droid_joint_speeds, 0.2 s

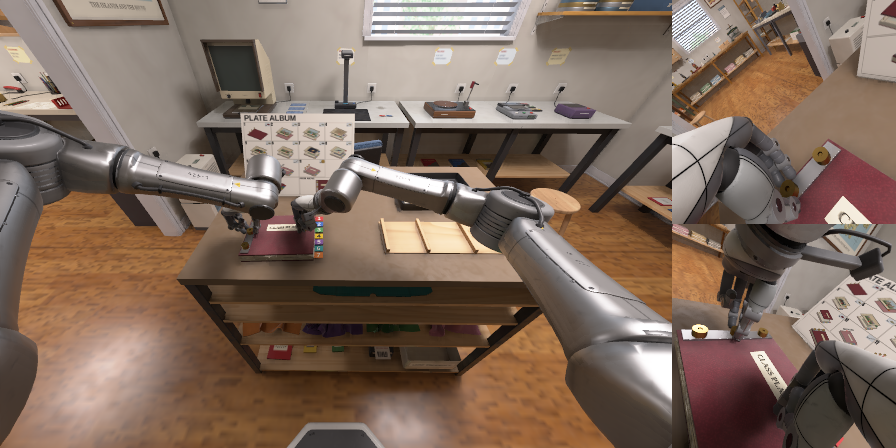R joints 72 31 -64 86 -118 51 -146, 634 108 43, 0 19 -98, 76 63 12, 0, tips 22 48 87, 18 53 135, 7 47 80, -11 44 72. L joints 91 55 -99 114 74 -97 155, 630 262 52, 2 -1 -100, -23 -97 1, 19, tips 15 -31 134, 25 -66 135, 7 -66 135, -11 -44 71. Torso joints 690. Base. Head 0 42. Camera 138 0 515, 74 0 -67, 0 -100 0

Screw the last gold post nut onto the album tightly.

[0.00, 0.01, 0.00, 0.01, 0.00, 0.00, 0.01, 1.00, 0.000, 0.000, 0.000, 0.000, 0.000, 0.000, 0.000, 0.000, 0.000, 0.000, 0.000, 0.000, 0.00, -0.03, 0.04, -0.05, 0.11, -0.05, 0.13, 0.89, 0.006, -0.008, 0.000, 0.000, 0.016, 0.000, 0.000, 0.016, 0.000, 0.000, 0.000, 0.000, 0.000, 0.000, 0.000, 0.00, 0.00, 0.00]
